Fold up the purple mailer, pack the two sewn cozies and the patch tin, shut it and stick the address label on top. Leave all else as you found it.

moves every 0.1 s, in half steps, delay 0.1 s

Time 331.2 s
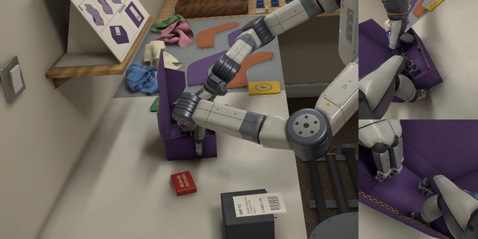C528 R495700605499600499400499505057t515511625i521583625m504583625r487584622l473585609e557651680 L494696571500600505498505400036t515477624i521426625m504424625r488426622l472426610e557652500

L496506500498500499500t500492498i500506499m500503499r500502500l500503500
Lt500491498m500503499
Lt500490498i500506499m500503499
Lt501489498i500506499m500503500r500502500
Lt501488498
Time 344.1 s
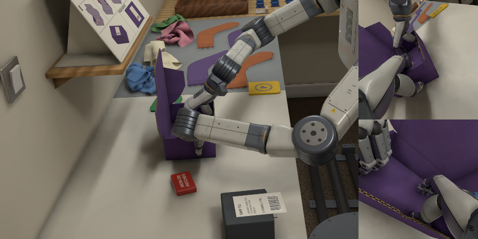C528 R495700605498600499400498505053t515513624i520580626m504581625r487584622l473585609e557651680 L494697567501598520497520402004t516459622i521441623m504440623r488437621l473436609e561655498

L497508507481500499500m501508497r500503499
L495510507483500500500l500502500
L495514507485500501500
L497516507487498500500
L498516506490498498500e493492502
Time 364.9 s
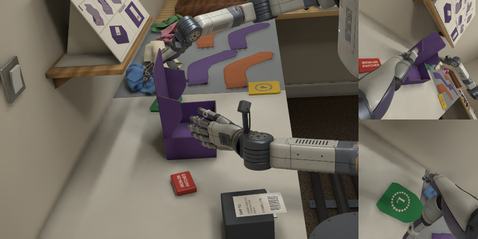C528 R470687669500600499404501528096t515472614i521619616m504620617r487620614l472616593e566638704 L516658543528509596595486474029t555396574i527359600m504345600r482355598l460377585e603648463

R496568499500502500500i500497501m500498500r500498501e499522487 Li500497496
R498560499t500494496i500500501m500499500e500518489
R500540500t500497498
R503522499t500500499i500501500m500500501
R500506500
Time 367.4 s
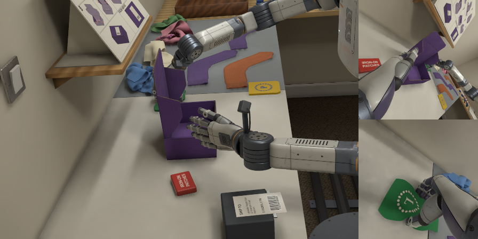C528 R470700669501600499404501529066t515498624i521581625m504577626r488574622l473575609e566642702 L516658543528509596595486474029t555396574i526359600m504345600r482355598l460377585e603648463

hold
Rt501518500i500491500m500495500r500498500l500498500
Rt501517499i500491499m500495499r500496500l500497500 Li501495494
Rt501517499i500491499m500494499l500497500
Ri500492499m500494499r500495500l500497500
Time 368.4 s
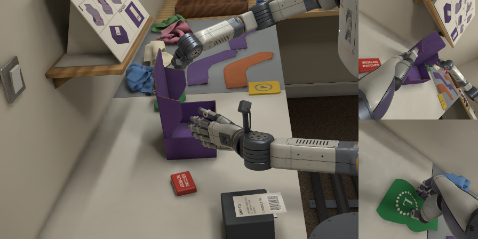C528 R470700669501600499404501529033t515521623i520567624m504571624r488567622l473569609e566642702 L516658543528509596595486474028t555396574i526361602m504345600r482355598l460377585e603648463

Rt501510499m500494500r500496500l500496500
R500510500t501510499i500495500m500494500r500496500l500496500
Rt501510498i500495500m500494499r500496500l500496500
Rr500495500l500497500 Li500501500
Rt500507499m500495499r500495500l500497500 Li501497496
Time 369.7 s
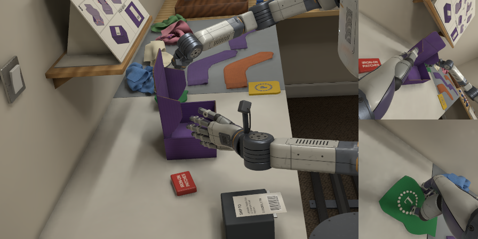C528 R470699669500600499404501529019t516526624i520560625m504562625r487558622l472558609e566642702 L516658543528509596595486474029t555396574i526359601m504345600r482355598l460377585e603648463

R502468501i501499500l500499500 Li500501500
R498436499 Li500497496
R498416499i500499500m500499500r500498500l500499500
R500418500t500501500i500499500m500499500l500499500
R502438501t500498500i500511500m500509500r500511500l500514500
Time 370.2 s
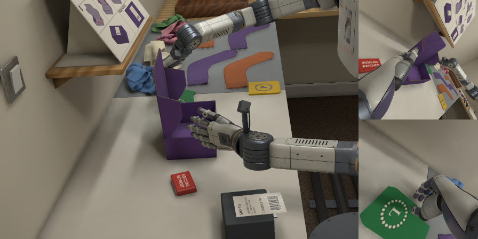C528 R470687669500600499404501529018t515526624i521559625m504560625r488554621l472556609e566637704 L516658543528509596595486474029t555396574i526360601m504345600r482355598l460377585e603648463

R500466500i500510500m500509500
Ri500509500m500509500
Rr500508500l501506500 Li500501500
Li501497496
Rr500504500
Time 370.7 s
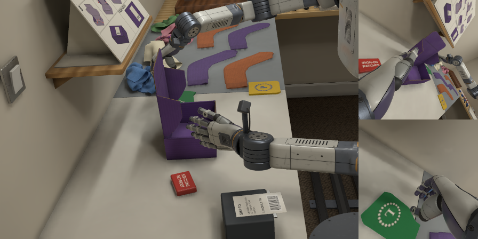C528 R470681669501600499404501529030t515525624i521569625m504569625r488567621l472571609e565635704 L516658543528509596595486474028t555396574i526361602m504345600r482355598l460377585e603648463

R503504499t500489500i500511500m500511500r500513500l500511500e499496502
R506508496500502500500t500477500i500523500m500519500r500522500l500518500e501496503
R509512493500504500500t500470501i500533500m500528501r500527502l499528494 Li500501500
R514518492500506500500t500465495i500535494m500533496r500530496l499527489 Li500497496
R518522492500508500500t500475493i500525492m500529493r500523495l501520489 Li500497496
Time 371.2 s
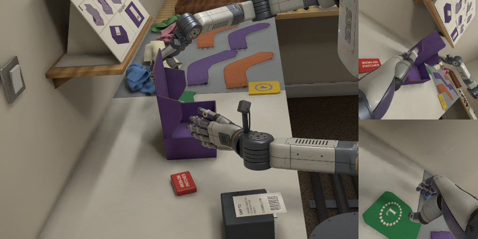C528 R471682668501600499405501530082t515499626i521598626m504593626r487594623l472595607e566636705 L516658543528509596595486474028t555396574i526361602m504345600r482355598l460377585e603648463

R519524490500508500500t500484492i500512493r500515495
R517522489500508500500t500493496r500511496
R517524489500508500500l499505496
R517522489500508500500r500504498
R519522490500508500500
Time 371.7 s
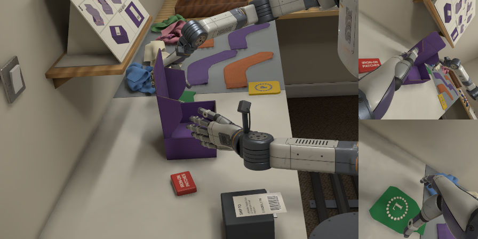C528 R476688665500600499407500537096t515478619i521615618m504616619r487617616l473611597e567639705 L516658543528509596595486474029t555396574i526360601m504345600r482355598l460377585e603648463

R518522492500506500500
R516522491500506500500
R512522492500506500500
R509522493
R506520496500502500500
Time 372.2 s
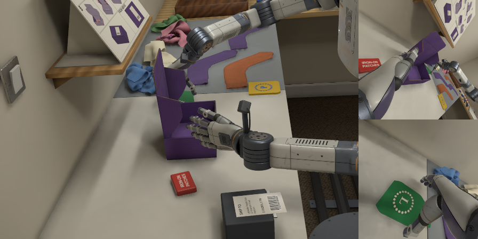C528 R479693663500600499409500542096t515478617i521616618m504617619r487617615l472612597e568641704 L516658543528509596595486474029t555396574i526360601m504345600r482355598l460377585e603648463

R503516499
R503516499
R500516500
R500516500
R500516500
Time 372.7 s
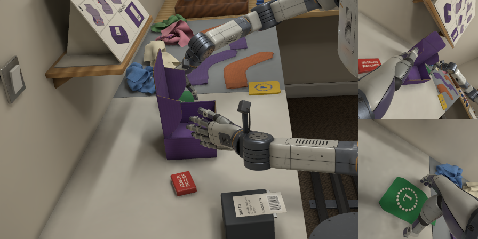C528 R480698663500600499410500543096t515478617i521616618m504617619r487617615l472612597e569644703 L516658543528509596595486474029t555396574i526360601m504345600r482355598l460377585e603648463

R500516500
R500514500
R500512500
hold
hold
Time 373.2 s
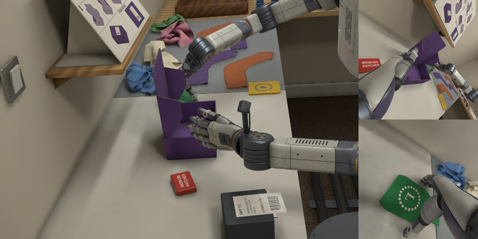C528 R480701663500600499410500543096t515478617i521616618m504617619r487617615l472612597e569645703 L516658543528509596595486474029t555396574i526359601m504345600r482355598l460377585e603648463

hold
Rt500505503i500495504m500495504r500494504l500492506
Rt500512506i500489506m500488506r500488506l500490507
Ri500488507r500488506
Rt500512504i500488504m500488503r500488503
Rt500503500i500498501m500499500r500495501 Li500501500
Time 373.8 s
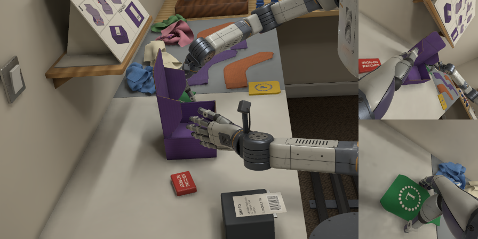C528 R480701663500600499410500543096t515488623i521606624m504608624r487606621l472602603e569645703 L516658543528509596595486474029t555396574i526359601m504345600r482355598l460377585e603648463

Rt500507502i500496502m500497501r500497500l500499501 Li500497496
Rt500514503i500493502m500496501r500497500l500498501
hold
Rr500498500
Rt501512502i500492501m500493501r500495500l500496502
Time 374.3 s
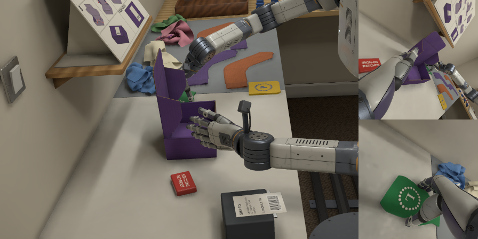C528 R480701663500600499410500543088t515498625i521598626m504603625r487600622l472600605e569645703 L516658543528509596595486474029t555396574i526359601m504345600r482355598l460377585e603648463

Li500501500
Rt500508501 Li501497496
Rt500505501i500497500r500498500l500498501
Rt500502500i500499500m500498500r500498500
Rt500498500i500502500
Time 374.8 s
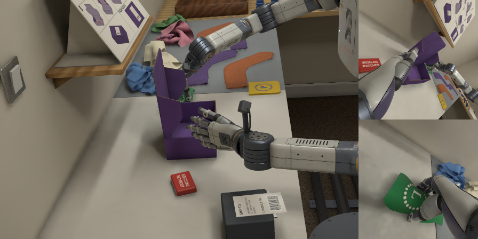C528 R480700663500600499410500543076t515505627i521592627m504599626r488595621l472596607e569645703 L516658543528509596595486474029t555396574i527360601m504345600r482355598l460377585e603648463

Rt500496499i500503500m500499500 Li500501500
Rt500494499i500502499 Li500497496
Rt500495499i500501499
Rt500496499i500501499
Rr500499500l500499500
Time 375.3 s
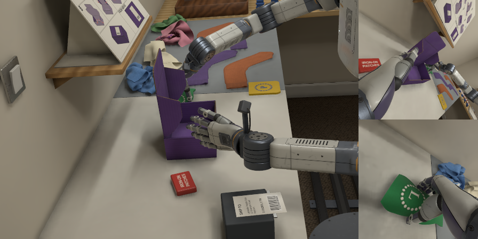C528 R480701663499600499410500543084t515499626i521596626m504599625r488594621l472595607e569645703 L516658543528509596595486474028t555396574i526360601m504345600r482355598l460377585e603648463

hold
Li500501500
Rr500499500 Li500497496
Rt501506501i500497501m500498500
Rt501511501i500494501m500496500
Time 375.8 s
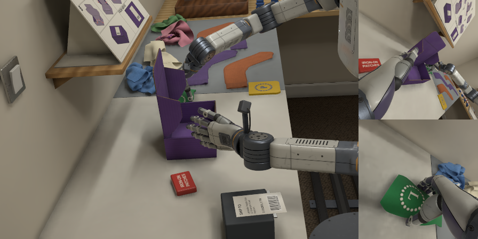C528 R480701663499600500410500543087t515496625i521597625m504599625r488594621l472594607e569645703 L516658543528509596595486474028t555396574i526361602m504345600r482355598l460377585e603648463

Rt501514501i499493501m500495500
Rt500511501i500494501r500499500 Li500501500
Rt500510500i500495500m500495500r500498500l500498501 Li501498497
Rt500509500i500496500m500496500r500497500 Li500501500
Ri500496500 Li501495494
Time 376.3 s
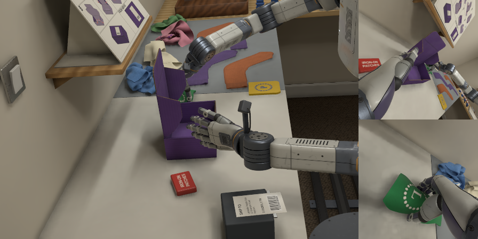C528 R480700662500600499410500543072t515506626i521591627m504595625r488593621l472594607e569645703 L516658543528509596595486474028t555396574i526361603m504345600r482355598l460377585e603648463

Rt500508499i500495499m500497500r500496500l500497501
Rt500508499m500496500r500496500l500497501
Rt500508499i500494500m500496500r500495500l500496501
Rt501510499i500493500m500493500r500493500l500493501 Li500501500
Rt501511499i500492500m500491500r500492500l500492500
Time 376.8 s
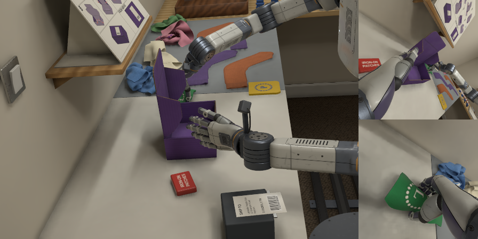C528 R480701663500600499410500543059t515513625i521585626m504590625r488587621l472589609e569645703 L516658543528509596595486474029t555396574i527359600m504345600r482355598l460377585e603648463

Rt501510499i500491499m500492500r500492500l500493500
R502506501501500498500t500510498i500490499m500492500r500492500l500494500 Li500495494
Rt500509498i500490499m500493499r500492500l500493500
Rt500509498i500491499m500493499r500493500l500493500
R500504500t500507499i500493500m500493500r500494500l500494500
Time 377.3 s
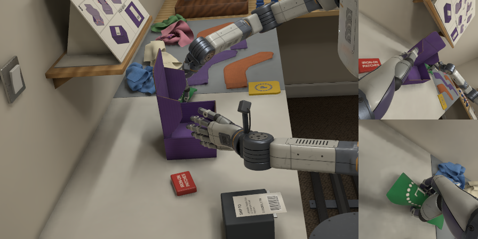C528 R480701663500600500410500543034t516526623i521574625m504577625r488575621l472577609e569645703 L516658543528509596595486474029t555396574i526359601m504345600r482355598l460377585e603648463

Rt500506499i500492499m500495500r500495500l500496500 Li500501500
Rt500505499i500493499m500495500r500495500l500496500
Rt500506499i500493499m500495500r500495500l500495500
Ri500495499r500495500 Li501495494
Rt500505499i500495499m500497500l500496500
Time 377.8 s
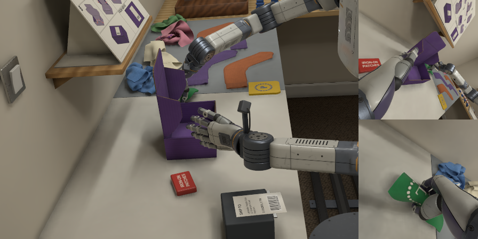C528 R480701663500600500410500543019t516533622i521566624m504569624r488568622l472569609e569645703 L516658543528509596595486474027t555396574i526362604m504345600r482355598l460377585e603648463

Rt500502500i500497500m500498500r500496500l500497500
Rt500500501l500497500
Rt499498501i500500501r500497500
Rt499497501r500497500l500498500 Li500501500
Rm500499501r500497500l500498500 Li500497496
